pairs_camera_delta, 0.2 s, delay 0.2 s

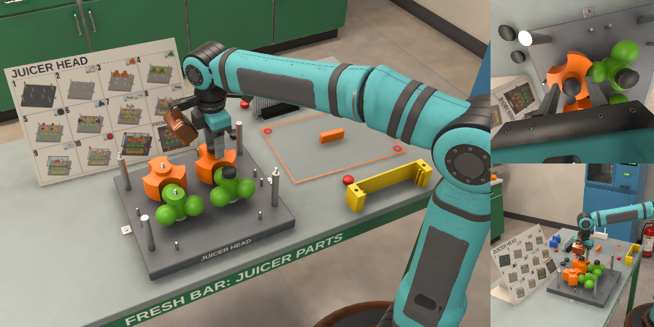R -74 -42 1164, 1 72 69, 46 61 -65, 49. Base. Camera 884, -1 -73 -68

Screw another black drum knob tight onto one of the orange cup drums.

position x=+0 y=-1 z=+1 rotation rx=-0.9 ry=-26.7 rz=-25.5 grip=-22 | base forward=+0 left=+0 turn_left=+0.0
